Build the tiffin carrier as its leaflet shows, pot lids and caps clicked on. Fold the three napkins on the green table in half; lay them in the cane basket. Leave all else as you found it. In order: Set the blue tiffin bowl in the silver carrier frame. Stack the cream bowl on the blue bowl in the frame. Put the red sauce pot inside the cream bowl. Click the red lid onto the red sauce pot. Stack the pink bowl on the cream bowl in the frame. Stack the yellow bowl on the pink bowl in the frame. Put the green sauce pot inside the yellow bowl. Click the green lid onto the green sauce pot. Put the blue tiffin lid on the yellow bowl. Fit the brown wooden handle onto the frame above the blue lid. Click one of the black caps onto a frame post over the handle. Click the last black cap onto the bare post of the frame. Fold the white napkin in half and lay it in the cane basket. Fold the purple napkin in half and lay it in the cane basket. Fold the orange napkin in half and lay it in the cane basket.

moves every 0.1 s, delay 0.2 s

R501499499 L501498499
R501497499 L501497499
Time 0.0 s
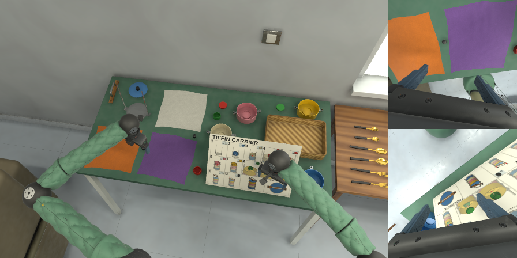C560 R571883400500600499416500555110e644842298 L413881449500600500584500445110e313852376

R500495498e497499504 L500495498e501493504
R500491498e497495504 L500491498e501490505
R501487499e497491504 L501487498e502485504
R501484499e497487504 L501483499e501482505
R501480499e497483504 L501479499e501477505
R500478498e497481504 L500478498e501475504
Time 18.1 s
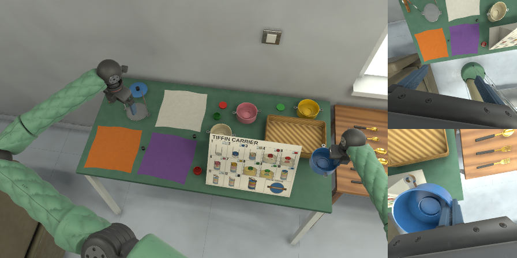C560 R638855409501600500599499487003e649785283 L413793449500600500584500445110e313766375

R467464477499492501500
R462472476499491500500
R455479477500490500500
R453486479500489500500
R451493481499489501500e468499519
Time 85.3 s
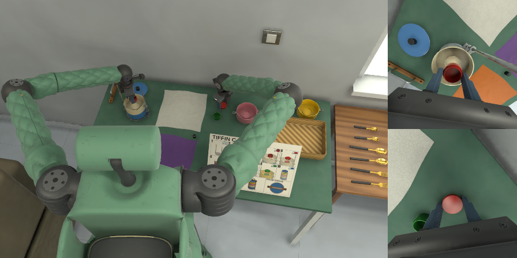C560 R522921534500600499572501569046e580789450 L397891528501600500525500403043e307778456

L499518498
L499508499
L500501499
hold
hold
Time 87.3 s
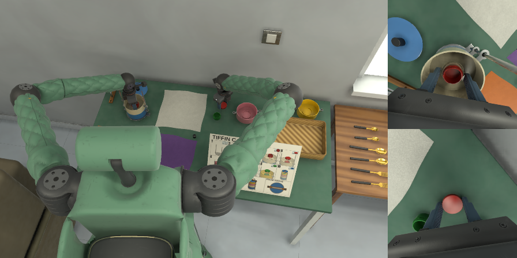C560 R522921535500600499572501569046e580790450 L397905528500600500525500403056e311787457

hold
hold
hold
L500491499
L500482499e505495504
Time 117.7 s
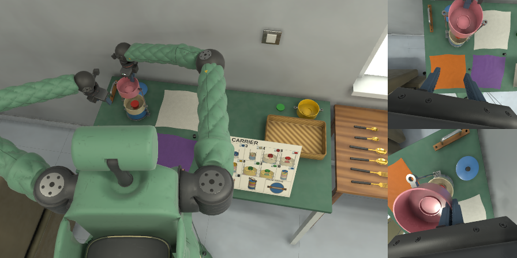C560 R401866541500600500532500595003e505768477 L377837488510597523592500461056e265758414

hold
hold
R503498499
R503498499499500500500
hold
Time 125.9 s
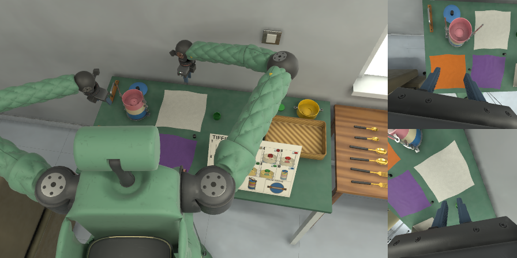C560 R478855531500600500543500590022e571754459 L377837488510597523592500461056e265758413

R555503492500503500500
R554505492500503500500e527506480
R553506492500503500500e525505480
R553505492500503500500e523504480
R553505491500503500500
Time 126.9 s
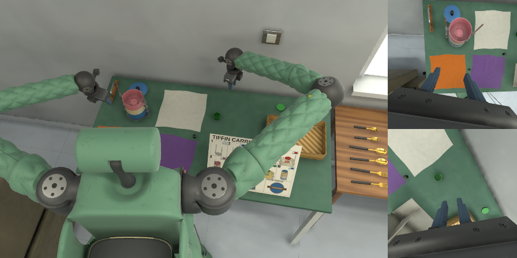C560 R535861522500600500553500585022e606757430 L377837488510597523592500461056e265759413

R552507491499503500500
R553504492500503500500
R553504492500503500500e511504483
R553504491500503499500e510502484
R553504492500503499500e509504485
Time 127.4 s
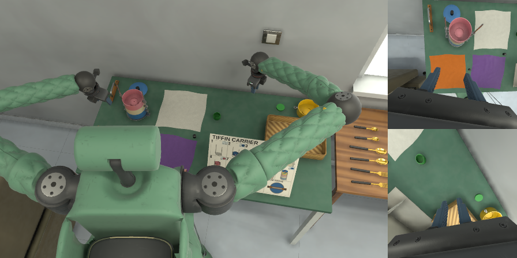C560 R563865517499600500558501582022e617759415 L377837488509597523592500461056e265758413

R552504492500503500500
R553505491500503500500
R552505491500503499500
R552505492500503499500
R551506492500503500500e503504494
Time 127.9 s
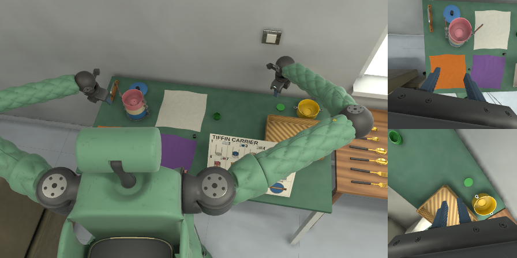C560 R589868513499600500562501579022e624761402 L378837488509597523592500461056e265759413

R549510492501503500500e502504496
R545517493e499507501
R537529493500501499500
R529538495500501499500
R521541496
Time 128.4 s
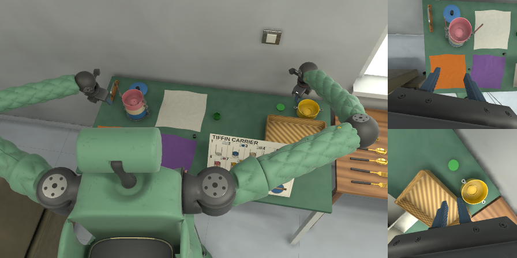C560 R618876509499600500566500575022e628764395 L378837488509597523592500461056e265759413

R517535497
R512526498
R508518497500501500500
R503507497
hold
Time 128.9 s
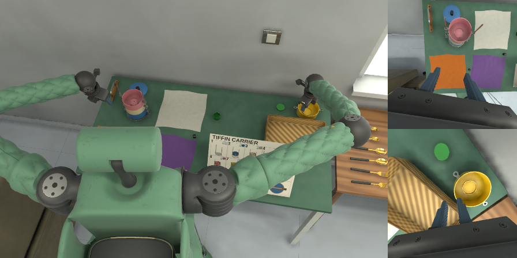C560 R628895508500600500566501575022e625771399 L378837488509597522592500461056e265759413

hold
hold
hold
hold
R498498500
R497497500
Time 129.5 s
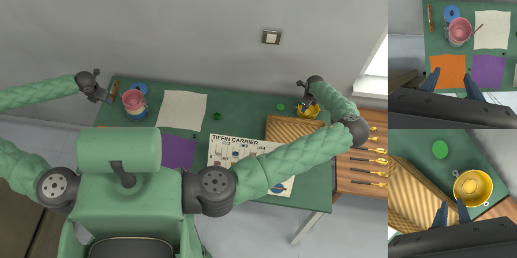C560 R629897507500600500567501574022e625773400 L378837488509597523592500461056e265759413

hold
hold
hold
R499502500500502500492
R499506501500504500500
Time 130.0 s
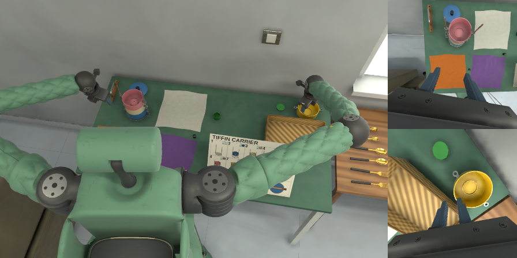C560 R629896508500600500567501574022e625773400 L378837488509597523592500461056e265759413

R498510502501507500500
R499513503501509499500e489508520
R500514502500507499500
R499514502500505500500
R499512499
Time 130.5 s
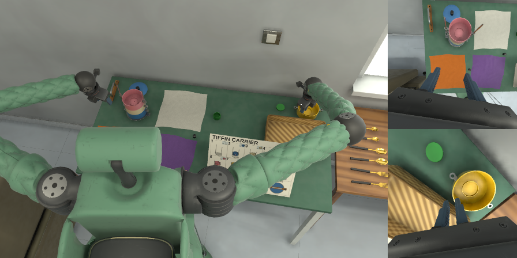C560 R629902509500600500575500567014e623774403 L378837488509597523592500461056e265759413

R499508499
hold
R499499499
hold
hold
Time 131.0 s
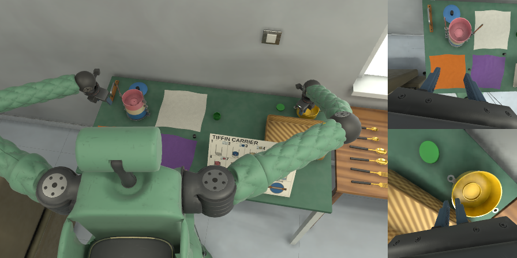C560 R629908510500600500577500564014e621777406 L378837488509597523592500461056e265759413

R499507499
R499516499
R499520499
R499518499
R500510498
R499503498
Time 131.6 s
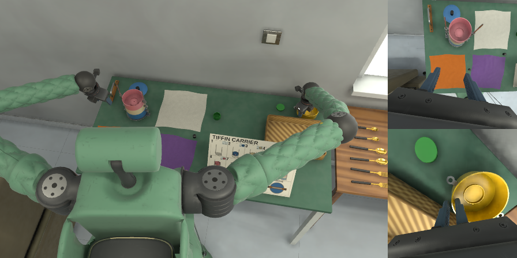C560 R628914510499600500577501564014e619781409 L378837488509597523592500461056e265759413

hold
hold
hold
hold
R499498499500500500486
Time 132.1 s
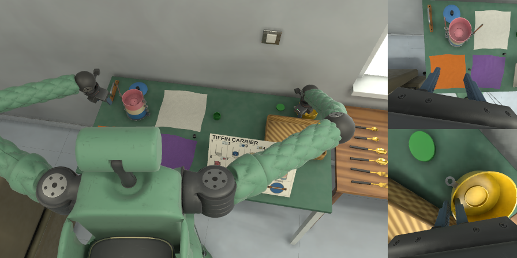C560 R629917510500600500577500564014e618783410 L378837488509597523592500461056e265759413

hold
R499497499
hold
hold
hold
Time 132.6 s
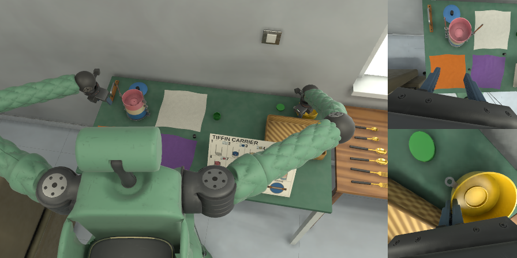C560 R629917510499600500577501564003e618783410 L378837488509597523592500461056e265759413

hold
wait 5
R499489499
R499480499
R499469498
R499460498
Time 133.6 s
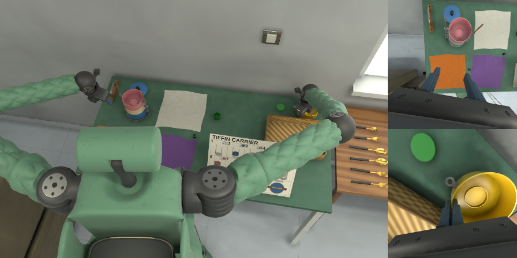C560 R629915510499600500577501564003e619782409 L378837488509597523592500461056e265759413

R499451499e506480494
R497448499e505477495
R486452500e504483495
R473459501500501499500e501486500
R458471502
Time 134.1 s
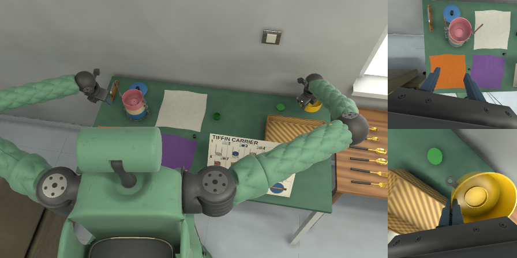C560 R628893510500600500577500564003e624771402 L378837488509597523592500461056e265759413

R450479503500501500500
R448485502
R448485502500501500500
R447484502e490494520
R448484502500501501500e489493521
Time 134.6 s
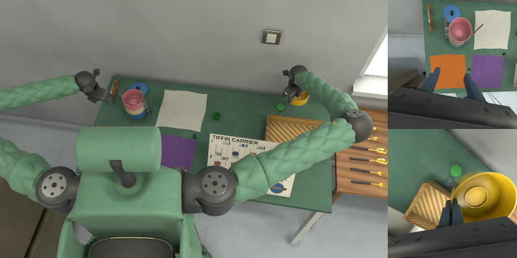C560 R605881512500600500578500563003e625765400 L377837488509597522592500461056e265758413

R447484502500501501500e487496524
R447485501500501500500e486496524
R447485501500501500500e485495525
R447484502e484495526
R448484502500501500500e482495528
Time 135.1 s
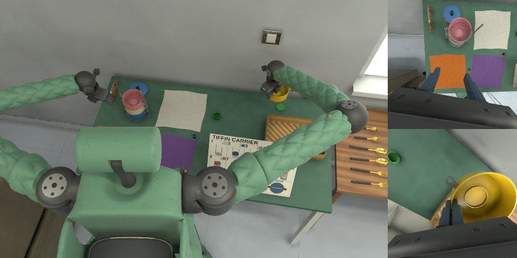C560 R577874514500600500579500561003e621761407 L378837488509597523592500461056e265759413

R448485502
R446485502500501500500
R448484502500501500500
R449485502e477495530
R448485502500501500500e475494531
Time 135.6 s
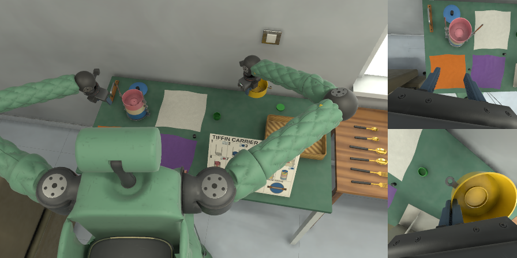C560 R552867516500600500580500560003e615758418 L377837488509597523592500461056e265759413

R449485502e473496532
R449485502500501500500e472496531
R448485502e470495531
R448485502501501500500e470497530
R449484502501501500500e467497531
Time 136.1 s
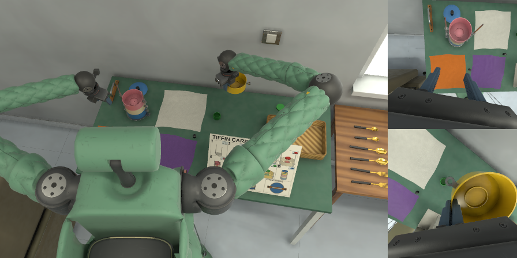C560 R521859518500600499581500558003e604754432 L377837488509597523592500461056e265759413

R448484502e465496531
R449489501500501500500e464501530
R448490501e463501529
R448494499500501500500e459502530
R448497498500502501500e459503528
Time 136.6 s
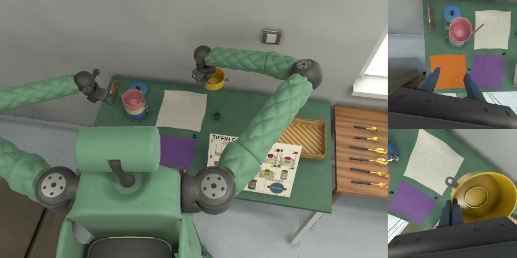C560 R493853520500600500582500557003e589751446 L377837488510597523592500461056e265759413

R447498498
R449498498501501500500
R448497498
R449498498500501500500e454506523
R447498498e452507522
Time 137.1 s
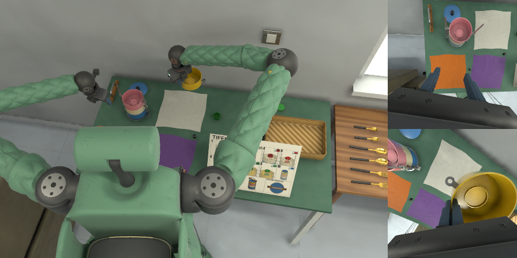C560 R465852520500600500583500555003e570751459 L377837488510597523592500461056e265759413

R448498498501501500500e451506520
R447498497501501501500e451507518
R448497498
R447497498500501500500
R448498499
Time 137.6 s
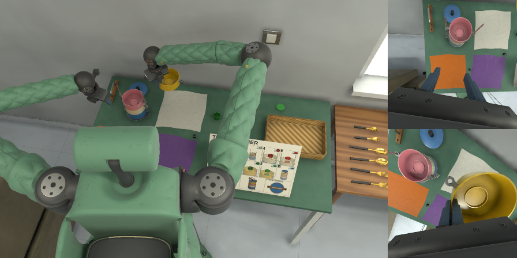C560 R436852520500600500584500554003e547752470 L377837488510597523592500461056e265759413

R449498499501501500500
R449497498
R449497498500501501500
R448498498500502501500e444510505
R450502498e443512503
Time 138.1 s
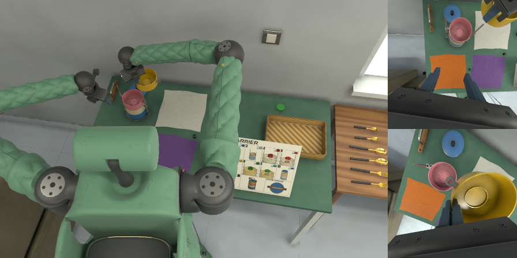C560 R407852521500600500585500552003e523755476 L377837488510597523592500461056e265759413

R454508498
R471521497
R488530499
R500528500
R503520499
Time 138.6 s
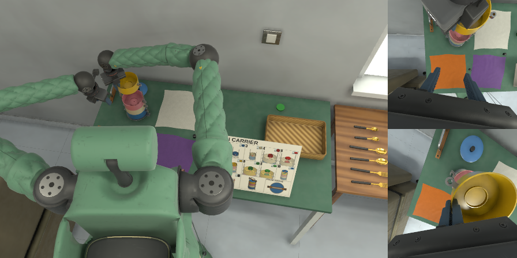C560 R385858521499600499586501551003e499760477 L377837488510597523592500461056e265758414

R502508499
R501501498
hold
hold
hold
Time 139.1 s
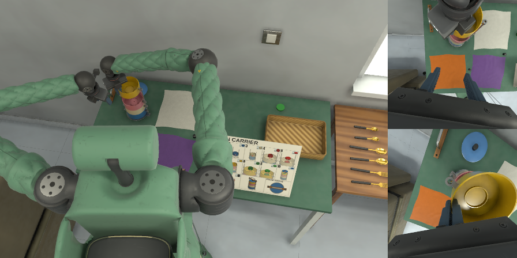C560 R385866521499600500586501551003e497766477 L377837488510597523592500461056e265758414

hold
hold
hold
R502498498
R503498498
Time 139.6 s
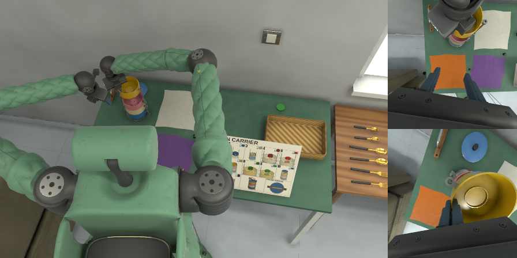C560 R385866521499600500586501551003e497766477 L377837488510597523592500461056e265758414

hold
R502498499
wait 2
R502500499500501499500
R502501498
R501501498
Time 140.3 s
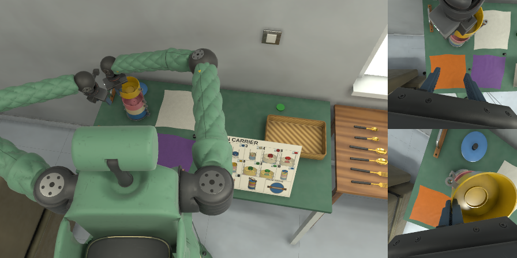C560 R385866521499600500586501551003e498766477 L377837488510597523592500461056e265758414

R500501498
R501500498
hold
hold
hold
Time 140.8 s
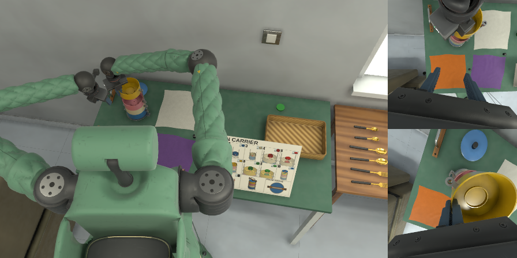C560 R385868520500600499586500550003e497767477 L377837488510597523592500461056e265758414

R501499499
R501501499
R501502499
R501503498
R501504498
R501504498
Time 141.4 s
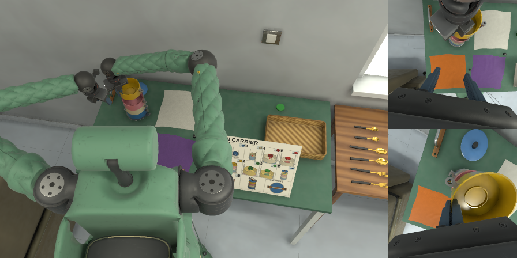C560 R385869521500600499586500550003e497768477 L377837488510597523592500461056e265758414

R501504499
R501504499
R502504498
R502502498
hold
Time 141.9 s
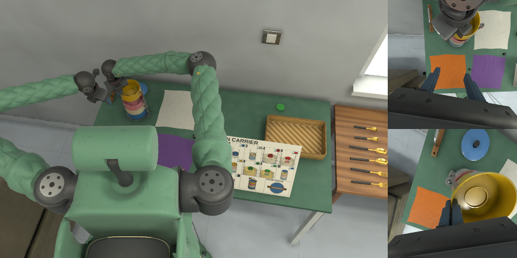C560 R385872520500600499586500550003e496770477 L377837488510597523592500461056e265758414

R501498499
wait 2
R501500499
R501503499
R501507499
R501508499
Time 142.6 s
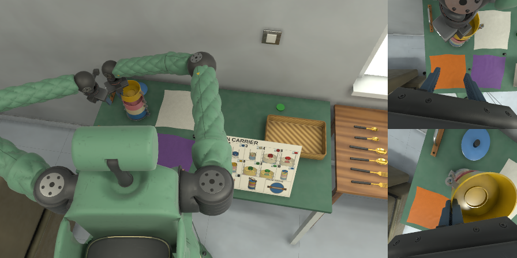C560 R386874520500600499586500550003e496770477 L377837488510597523592500461056e265758414

R501509499
R501509499
R501509498
R501509498
R501506499
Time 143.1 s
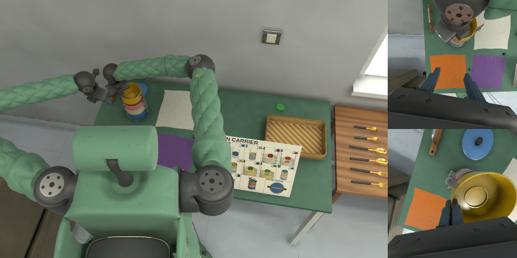C560 R385880520500600499586500550003e495774477 L377837488510597523592500461056e265758414

R501504499
hold
hold
hold
R501499499500500501521
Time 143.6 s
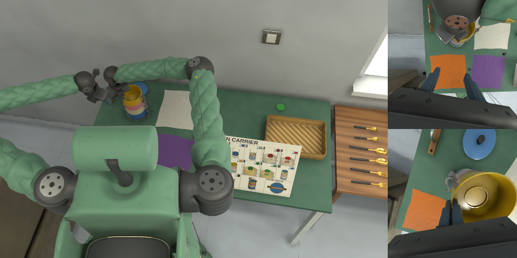C560 R385883520500600500586500550003e494776477 L377837488510597523592500461056e265758414

hold
hold
hold
hold
hold
R501490499500500500540
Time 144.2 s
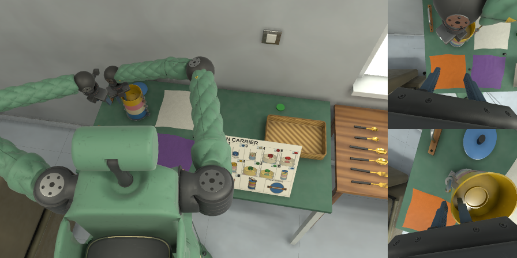C560 R385883520499600500586501550024e494777477 L377837488510597523592500461056e265758414

R501481499500500500540
R501470499501500500536
R502462498
R504454498500500500500
R509452499500499500500e505477501 Le502501503
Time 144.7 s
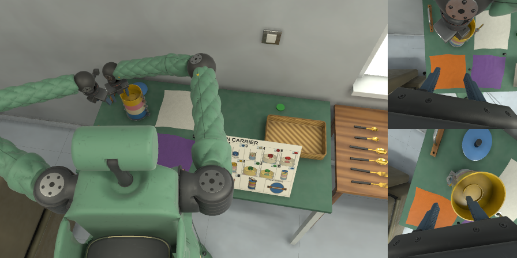C560 R385874520499600500586500550065e496772477 L377837488510597523592500461056e265758414

R524463501500496500500e517481501
R540477502500492500500
R551490503499490500500
R554497503499490500500
R554499503500490500500
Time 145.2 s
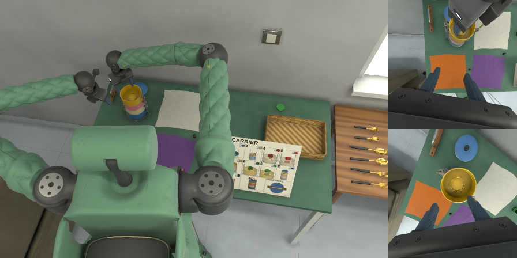C560 R397857521499600500582500557068e508759477 L377837488510597523592500461056e265757414

R553499502500489499500
R551499502500489499500
R552499503500490500500e537501492
R554500503500490500500e537502491
R554500502500490500500e536504490
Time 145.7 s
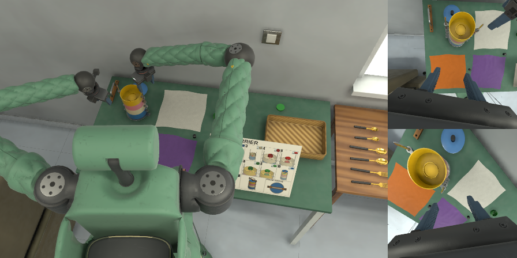C560 R425857523500600500569500572068e532757474 L377837488510597523592500461056e265758413

R554499503500489499500e535503489
R554500503500489499500e533502488
R552499502500490500500e533504487
R552500503500490500500e532504486
R552500502500489500500
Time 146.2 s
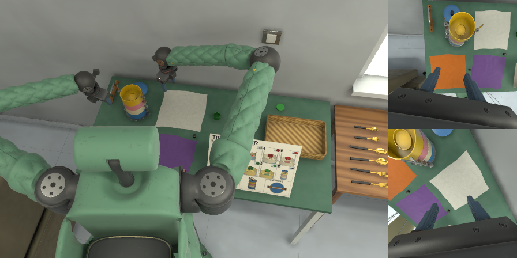C560 R454857524500600500554500584068e555755467 L377838488510597523592500461056e265758413

R553504501500488499500
R554505502500487500500
R551508501500487500500
R553509501500486500500e524508485
R553508501500486500500e522505485
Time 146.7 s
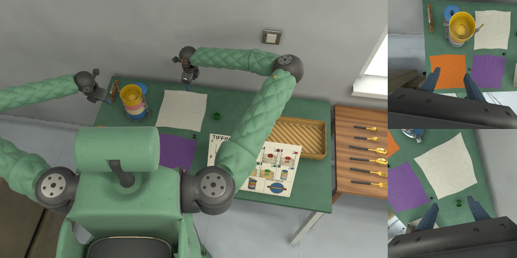C560 R482860525499600500534500594068e575756456 L377837488510597523592500461056e265758413

R552508500500486500500
R552509500500486499500
R553508501500486499500
R553509501500486500500
R553509501500486500500e517508485
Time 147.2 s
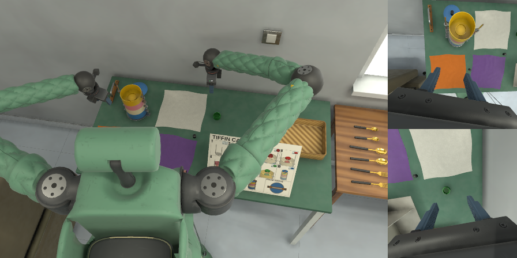C560 R509865526500600500509500600068e591758445 L377837488510597523592500461056e265759413

R553508501500485500500e515506486
R552508500500485500500e514507486 Le503502506
R553510500500486500500e513509485
R552508501501486499500e512507487
R552507501501486499500
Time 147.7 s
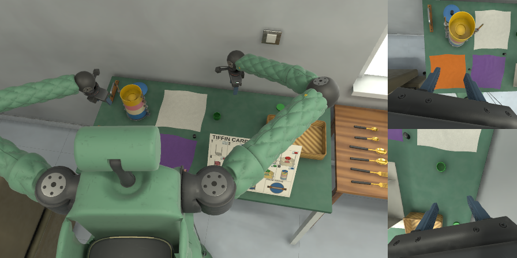C560 R537870526499600499482500598068e603760433 L377838488510597523592500461056e265758413

R552508500500486500500
R552509500500486500500
R550508501500486499500
R551509501500486499500e503508496
R551508501500486500500e502507497
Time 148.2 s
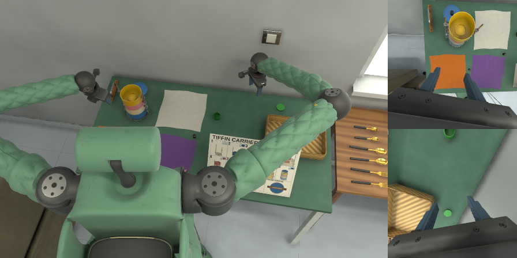C560 R565875527500600500457500590068e612764422 L377837488509597523592500461056e265759413

R551509500500486500500e502508496
R547514500500486499500
R544521500501487499500
R532533500501490500500
R522542500500492500500
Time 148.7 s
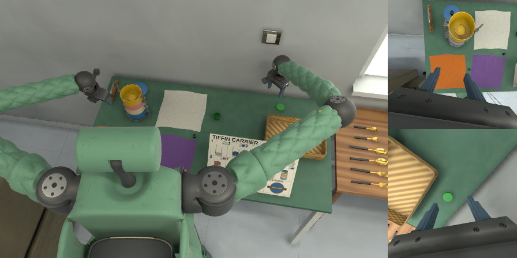C560 R592883527500600499435500576068e616767417 L378837488509597523592500461056e265759413

R513543500500494499500
R509536499500496499500e484523517
R506527499501497500500e485517517
R504517499501498500500e488514512
R502508498
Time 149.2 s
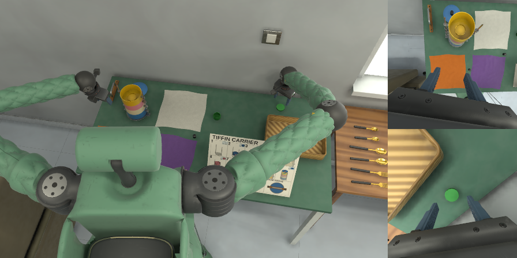C560 R602904527500600499426500567068e612778420 L378837488509597522592500461056e265759413

R500501498500499499500
hold
hold
hold
hold
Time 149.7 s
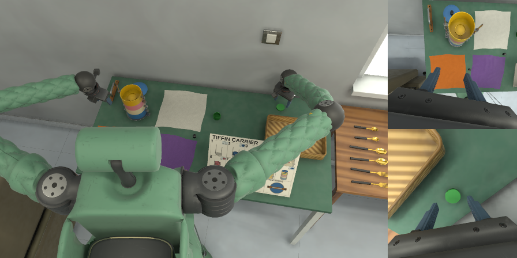C560 R603908527500600500425500566068e611781421 L378837488509597523592500461056e265759413

R498498499
R497497499
R497497499
hold
hold
L506501500499501500506
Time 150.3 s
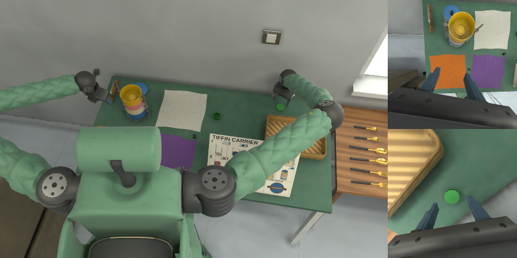C560 R602908527500600500425500566068e611781422 L378837488509597523592500461056e265759413

L515503502
L525505504498503501500
L534507506497504502500
L543509507497505502500e535500549
L547510508497505502500e542500552
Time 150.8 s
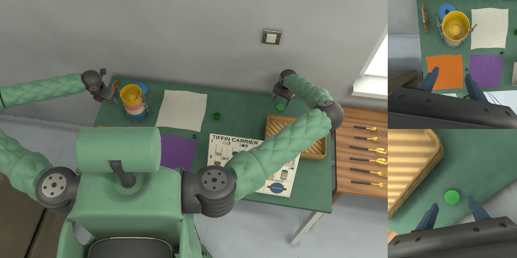C560 R602907527500600500425500566068e611781422 L386839489509598520591500458062e269759420

L550510508497506502500e546503552
L550511507496506502500e547505549
L548511507496506502500
L548510508497506502500
L548510508497505502500
